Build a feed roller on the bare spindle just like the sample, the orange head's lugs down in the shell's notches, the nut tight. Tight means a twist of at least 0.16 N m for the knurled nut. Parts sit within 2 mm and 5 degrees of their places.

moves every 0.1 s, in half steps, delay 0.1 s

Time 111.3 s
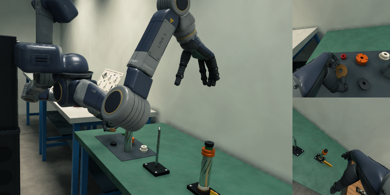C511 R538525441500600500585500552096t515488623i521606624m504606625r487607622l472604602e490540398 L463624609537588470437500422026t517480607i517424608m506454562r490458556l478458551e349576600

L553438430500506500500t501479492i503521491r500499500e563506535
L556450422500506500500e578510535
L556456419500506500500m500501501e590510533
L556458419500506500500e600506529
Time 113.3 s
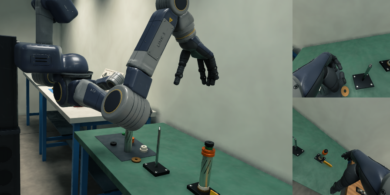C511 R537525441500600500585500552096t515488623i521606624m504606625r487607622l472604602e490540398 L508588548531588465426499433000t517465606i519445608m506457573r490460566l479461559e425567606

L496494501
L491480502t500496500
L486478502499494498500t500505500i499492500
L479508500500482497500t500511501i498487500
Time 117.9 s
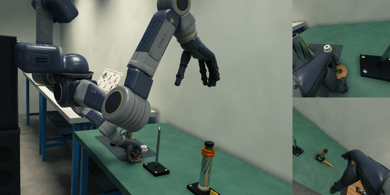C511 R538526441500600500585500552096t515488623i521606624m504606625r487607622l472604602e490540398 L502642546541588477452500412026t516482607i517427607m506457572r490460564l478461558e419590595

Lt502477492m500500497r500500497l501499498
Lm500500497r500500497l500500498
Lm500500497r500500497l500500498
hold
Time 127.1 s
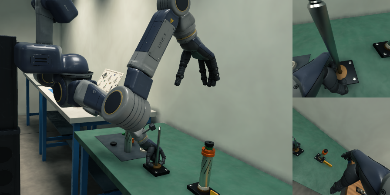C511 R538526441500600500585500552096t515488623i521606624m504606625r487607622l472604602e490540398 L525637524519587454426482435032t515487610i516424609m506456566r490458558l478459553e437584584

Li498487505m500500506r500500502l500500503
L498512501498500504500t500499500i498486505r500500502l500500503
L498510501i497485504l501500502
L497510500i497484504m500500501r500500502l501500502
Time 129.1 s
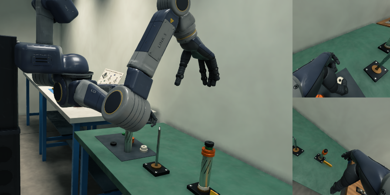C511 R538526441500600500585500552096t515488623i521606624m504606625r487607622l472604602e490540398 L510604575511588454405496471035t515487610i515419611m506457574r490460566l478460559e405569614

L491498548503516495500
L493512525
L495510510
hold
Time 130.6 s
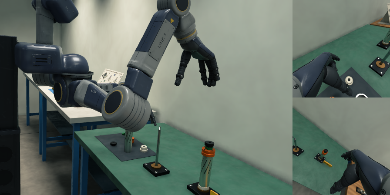C511 R538526441500600500585500552096t515488623i521606624m504606625r487607622l472604602e490540398 L509604584509588454402500480071t516511623i515394624m506457574r490460566l478460559e401570614

L497510497t499499501i500502501e500498500
L499522493t499492502i500504501
L499528490t500480504i501516504m500500498r500499498l501500498
L499532490t500493501i500505501m500500501r500499500l501501500
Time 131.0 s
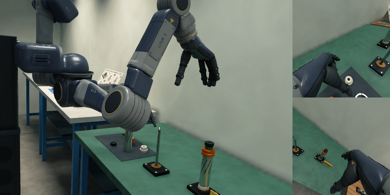C511 R538526441500600500585500552096t515488623i521606624m504606625r487607622l472604602e490540398 L509606584509588454402500480068t515510624i515397625m506457574r490460566l478460559e401570614

L499532490t500493499i500506499m500500501
L499532490r500500501
L499532490i500503498
L499532490t500496499i500507499
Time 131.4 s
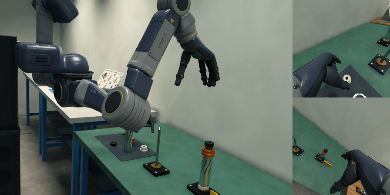C511 R538526441500600500585500552096t515488623i521606624m504606625r487607622l472604602e490540398 L509613582509588454402500480048t515496626i515410626m506457574r490459566l479461559e401575612

L501532492t500490500i500511500e503512495
L499532493t500489500i500511500e502510496
L498532494t500491500i500505500
L497530497t500498500i500503500
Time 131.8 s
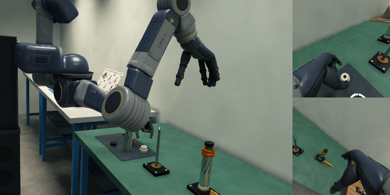C511 R538526441500600500585500552096t515488623i521606624m504606625r487607622l472604602e490540398 L509621580509588454402500480035t515488625i515420626m506457574r490460566l479461559e401578611

L497532500t500498500i500501500
L497532500t501495499i501508499m500500499r500500499l500499499
L497532500t501489498i501513498m500500497r500500497l500500497
L497530500t500501500i500498500m500499500r500500501l500500501
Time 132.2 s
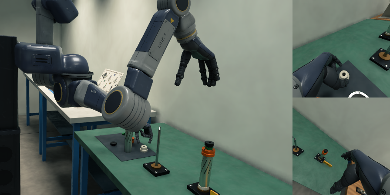C511 R538526441500600500585500552096t515488623i521606624m504606625r487607622l472604602e490540398 L509628579509588454402500480028t515483624i515424625m506457574r490460566l479461559e401581609

L498528501t499504501m500500501r500500501
L497524500i499492501l500500502
L497514500t500502500
hold
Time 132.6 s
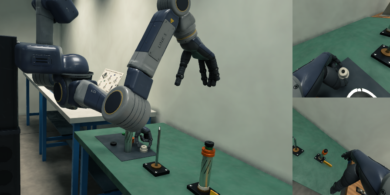C511 R538526441500600500585500552096t515488623i521606624m504606625r487607622l472604602e490540398 L509634579509588454402500480029t515483625i515423625m506457574r490460566l479461560e401584607

hold
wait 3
L498498501
L498496501e503492503
hold
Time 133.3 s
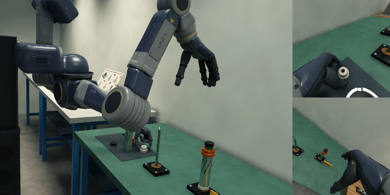C511 R538526441500600500585500552096t515488623i521606624m504606625r487607622l472604602e490540398 L510635579509588454402500480029t515484624i515423625m506457574r490460566l479461560e401585606

hold
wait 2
Lt500494500i500505500
hold
Li500505500
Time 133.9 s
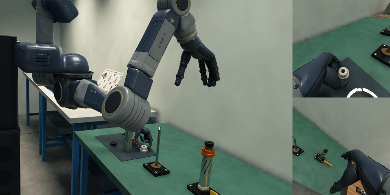C511 R538526441500600500585500552096t515488623i521606624m504606625r487607622l472604602e490540398 L510634579509588454402500480028t515483624i515424625m506457574r490460566l479461560e401584607

Lt500496500i500505500
Lt500496500i500505500
Lt500496500i500505500
Lt500501500i500506500
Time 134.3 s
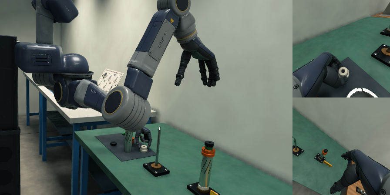C511 R538526441500600500585500552096t515488623i521606624m504606625r487607622l472604602e490540398 L510634579509588454402500480019t515477624i515430626m506457574r490460566l479461560e401584607

Lt501494498i501507498m500500499l500500499
Lt501486497i502514496m500500497r500500497l501500497
Lt502478494i503518494
Lm500500497r500500497l501499497
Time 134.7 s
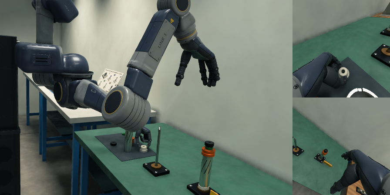C511 R538526441500600500585500552096t515488623i521606624m504606625r487607622l472604602e490540398 L510634579509588454402500480017t515476624i516433625m506457573r490460565l479461559e401584607

Lt502479494i502518494m500500497r500500497l501499497
Li502519494m500500497
Lm500500497r500500497l500500498
L497488500
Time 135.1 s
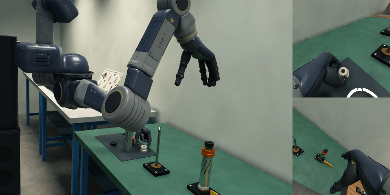C511 R538526441500600500585500552096t515488623i521606624m504606625r487607622l472604602e490540398 L510635579509588454402500480015t515475624i515433625m506457569r490460561l479460555e401584607

L497474500m500500497r500499497l500500498
L499452498
L499426493m500500497r500499498l500499498e504468520
L501412483500498500500e510458523
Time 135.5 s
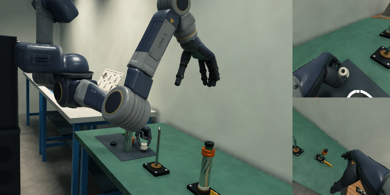C511 R538526441500600500585500552096t515488623i521606624m504606625r487607622l472604602e490540398 L510629579509588454402500480015t515475624i515433625m506457566r490459558l479460553e401582608

L502408475500494500500m500499498r500499498e513456521
L502410463500488500500e517458517
L506412455500478500500m500499499r499499499l500499499e522462513
L508418445500470500500e535464507
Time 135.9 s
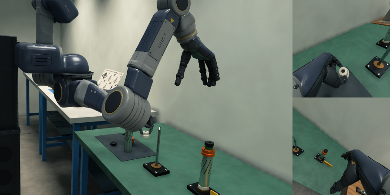C511 R538526441500600500585500552096t515488623i521606624m504606625r487607622l472604602e490540398 L510610574512588455403500475016t515475624i515433625m506456563r490458556l478459551e403573613

L507422438500468500500e548466500
L509426434500468500500e561464494
L510428433499470498500e572464485
L509434428497470500500e581462474
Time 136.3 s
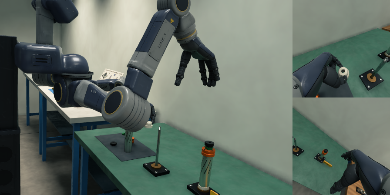C511 R538526441500600500585500552096t515488623i521606624m504606625r487607622l472604602e490540398 L513593561522589459411500454016t515475624i515433625m506455563r490458556l478458551e413565613

L509440425498468501500e590458464
L512450420500474500500e592458454
L513466417500486500500e581468450
L511480427500494500500e563482453
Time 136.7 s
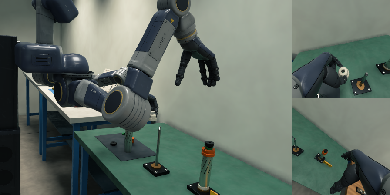C511 R538526441500600500585500552096t515488623i521606624m504606625r487607622l472604602e490540398 L516580545530588464423500436016t515475624i515433625m506455563r490458556l478458551e432556605

L506492449e541494464
L502498475e518496484
L499500493
hold
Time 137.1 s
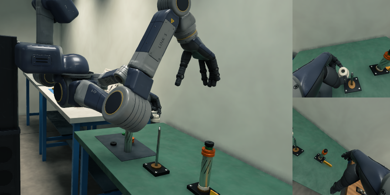C511 R538526440500600500585500552096t515488623i521606624m504606625r487607622l472604602e490540398 L518578533531588465425500434016t515475624i515433625m506455563r490458556l478458551e441553598

L497500500
hold
hold
L506500489
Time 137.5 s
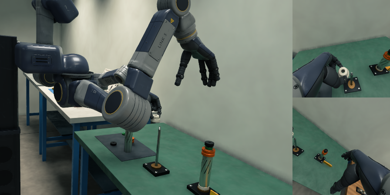C511 R538526441500600500585500552096t515488623i521606624m504606625r487607622l472604602e490540398 L518578533531588465425500434016t515475624i515433625m506455563r490458556l478458551e441553598

L516504478
L522508470
L523512472
L514516483
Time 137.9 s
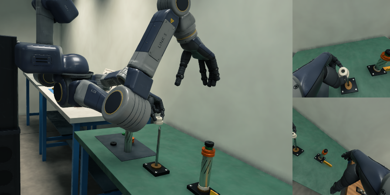C511 R538526441500600500585500552096t515488623i521606624m504606625r487607622l472604602e490540398 L522579528531588465425500434016t515475624i515433625m506455563r490458556l478458551e445553594

L503520495
L496522501e497506503
L494522502
L496522501
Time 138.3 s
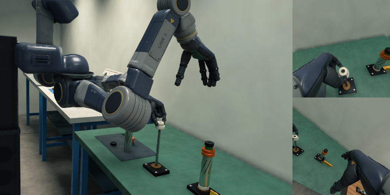C511 R538526441500600500585500552096t515488623i521606624m504606625r487607622l472604602e490540398 L524584527531588465425500434016t515475624i515433625m506455563r490458556l478458551e446555592

L497530500
L497552500
L497576500e489538499
L497588500e487540498
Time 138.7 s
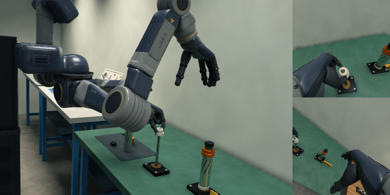C511 R538526441500600500585500552096t515488623i521606624m504606625r487607622l472604602e490540398 L524594526531588465425500434016t515475624i515433625m506455563r490458556l478458551e445560592

L497588500e486542496
L496588501e486544493
L496588501e485542492
L498586501e485540492
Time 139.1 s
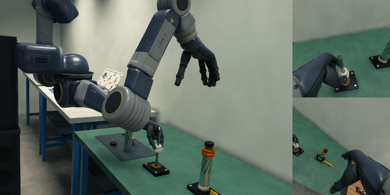C511 R538526441500600500585500552096t515488623i521606624m504606625r487607622l472604602e490540398 L524613526531588465425500434016t515475624i515433625m506455563r490458556l478458551e442569591

L498578501e489536488
L497554500e492526491
L497530500e495514494
hold
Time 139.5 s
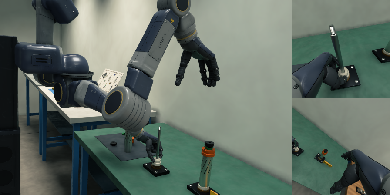C511 R538526441500600500585500552096t515488623i521606624m504606625r487607622l472604602e490540398 L524628526531588465425500434016t515475624i515433625m506455563r490458556l478458551e440576589

L497502500
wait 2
Lt501490498i501510498
L497500500t499500500i500501500
L497498500t500502500i500499500
Lt500503500i500498500
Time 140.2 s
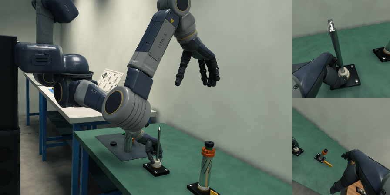C511 R538526441500600500585500552096t515488623i521606624m504606625r487607622l472604602e490540398 L524629526531588465425500434017t515476624i515432626m506455563r490458556l478458551e439577588

L498496501t500503500i500497500
L497492503t500507500i500492500m500501503r500501502l500501501
L491480508i500492500m500501506r501503503l501503503
L485468516r500501506l501502505
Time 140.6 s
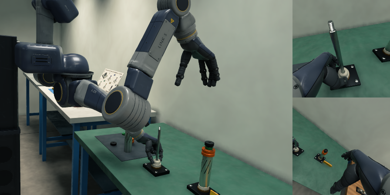C511 R538526441500600500585500552096t515488623i521606624m504606625r487607622l472604602e490540398 L524629526531588465425500434024t515480624i515428626m506456563r490458556l478459551e439577589

L471454531m500500506r500501504e479480537
L457446545t500501500i500499500m500500506r500500503l500500502e465476552
L448446562r500500502l500500502e448478559
L441452570t500502500i500499500r500500502e436478561
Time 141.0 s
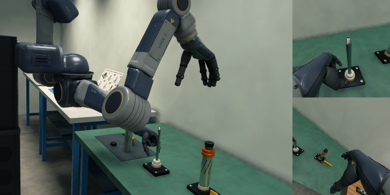C511 R538526441500600500585500552096t515488623i521606624m504606625r487607622l472604602e490540398 L518620533531588465425500434030t515484624i515422626m506457571r490460562l478461556e435573596

L440456574i500499500r500500502e428474560
L440460574i500498500m500500501r500500502l501500502e421476556
L441460575r500500502e414472551
L441462575t501502500i500498500r500500502e409470545
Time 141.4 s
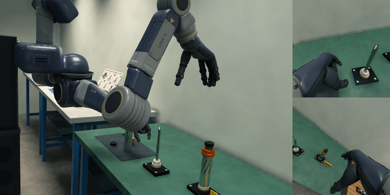C511 R538526441500600500585500552096t515488623i521606624m504606625r487607622l472604602e490540398 L506610548531588465425500434033t514486624i515421626m506457574r490460564l478461558e419568609

L441462575l500500501e405468538
L441464575t500502500i500498500e399470530
L442470577e394472521
L446480571t500501500e401470512
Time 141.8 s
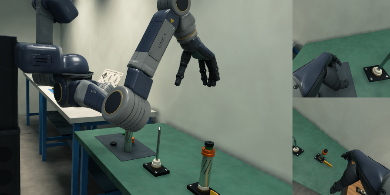C511 R538526441500600500585500552096t515488623i521606624m504606625r487607622l472604602e490540398 L494602565531588465425500434035t515488624i515419626m506457574r490460566l479461559e398562617

L463498549
L481514524
L494514508
hold
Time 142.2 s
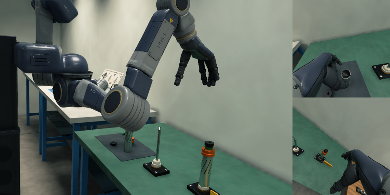C511 R538525441500600500585500552096t515488623i521606624m504606625r487607622l472604602e490540398 L486601576531588465425500434036t515488624i515418626m506457574r490460566l479461559e383559619

hold
hold
L502510493
L506520489
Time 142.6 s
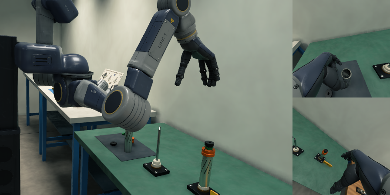C511 R538526441500600500585500552096t515488623i521606624m504606625r487607622l472604602e490540398 L486602576531588465425500434036t515488624i515418626m506457574r490460566l479461559e382559619

L506528489
L503530495
L500528497
L499522498499500498500
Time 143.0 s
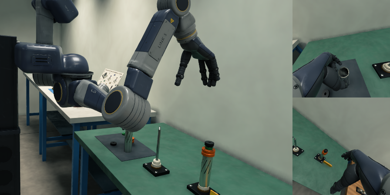C511 R538526441500600500585500552096t515488623i521606624m504606625r487607622l472604602e490540398 L487607574531588465425500434036t515488624i515418626m506457574r490460566l479461559e385564617

L497512500
hold
L497500500
hold
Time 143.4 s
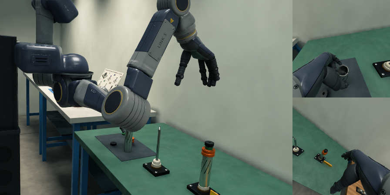C511 R538526441500600500585500552096t515488623i521606624m504606625r487607622l472604602e490540398 L487610574531588464425500434036t515488624i515418626m506457574r490460566l479461559e384567617

Lt500495500i500504500
Li500505500
Lt500495500i500505500
Lt500496500i500505500
Lt500496500i500505500
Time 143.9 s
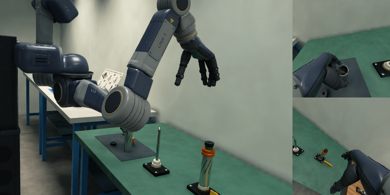C511 R538526441500600500585500552096t515488623i521606624m504606625r487607622l472604602e490540398 L487611574531588464425500434030t515484624i515422626m506457574r490460566l479461559e384567617

Li500506500
Lt500496500i500506500
Li500501500
Lt500496500i501506499
Lt501488498i502515497m500500497r500500498l500500498
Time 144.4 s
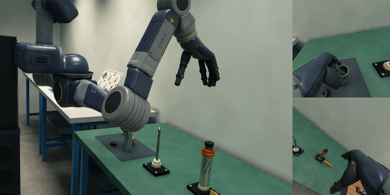C511 R538526441500600500585500552096t515488623i521606624m504606625r487607622l472604602e490540398 L487610574531588464425500434024t515480624i515426626m506457574r490460566l479461559e384567617

Lt502479495i503524493r500500497l501500497
Lt502476493i503525492m500500497r500500497
Lt502475493i503525492m500500497r500500497l501499497
Lm500500497r500500497
Lm500500497r500500497l500500498
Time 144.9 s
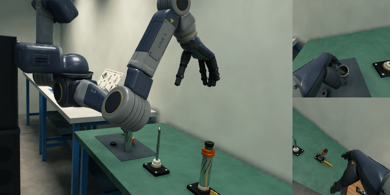C511 R538526441500600500585500552096t515488623i521606624m504606625r487607622l472604602e490540398 L487611574531588465425500434021t515479624i515429625m507456570r490460562l479460556e384567617

L497498500m500500497r500500497l500500498
L497494500e505488503
L499478498m500500497r500499497l500499498
L503460495
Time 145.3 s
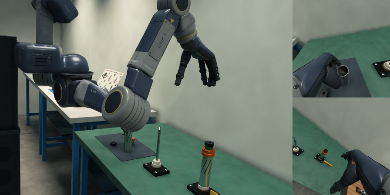C511 R538526441500600500585500552096t515488623i521606624m504606625r487607622l472604602e490540398 L487610574531588464425500434021t515479624i515429625m507456567r490460559l479460553e384566617

L512436484500502500500m500500497l500499498
L522416470500504500500e553454512
L531410457500508500500m500499498r500499499l500499499e567446510
L537414449500512500500e575446504
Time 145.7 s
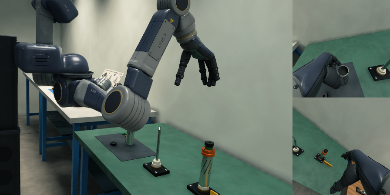C511 R538525441500600500585500552096t515488623i521606624m504606625r487607622l472604602e490540398 L491596570530588464424500435021t515479624i514429625m507456563r490459557l478459551e391559619

L542420445502514499500e580446497
L542422445502514499500t502475493r499498499e580452488
L543422443500512500500e575452485
L543422443499512498500e575454477
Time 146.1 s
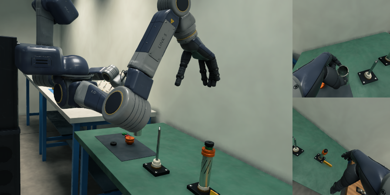C511 R538526441500600500585500552096t515488623i521606624m504606625r487607622l472604602e491540398 L500579557526588462418500443022t515479624i514429625m507455563r490457556l478458551e408548618

L541424443499512498500e568454472
L541426443499512498500e567460468
L545426442499512498500e566458460
L548434439500510500500
